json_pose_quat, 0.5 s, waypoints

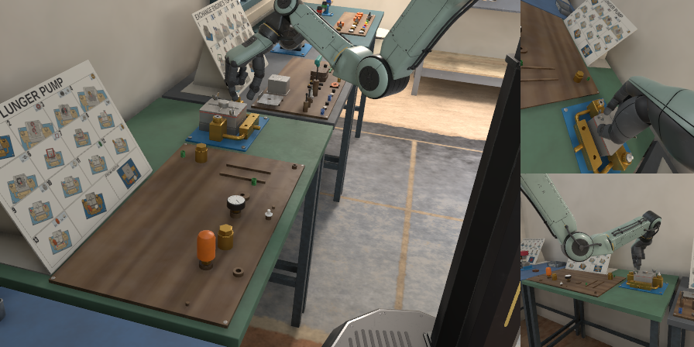R 534 -326 927, 3 1 -100, 93 38 3, 12, tips 19 34 148, 21 78 150, 8 52 89, -13 48 80. Base. Camera 496 1088 1458, -2 -88 -48, -100 -1 6
{"arm": {"position": [0.534, -0.326, 0.927], "rotation": [0.011, 0.558, 0.830, 0.013], "gripper": 0.012, "thumb": [0.019, 0.034, 0.148], "index": [0.021, 0.078, 0.150], "middle": [0.008, 0.052, 0.089], "ring": [-0.013, 0.048, 0.080]}, "base": [0.000, 0.000, 0.000]}

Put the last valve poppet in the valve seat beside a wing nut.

{"arm": {"position": [0.500, -0.136, 0.906], "rotation": [0.003, 0.388, 0.922, 0.007]}}
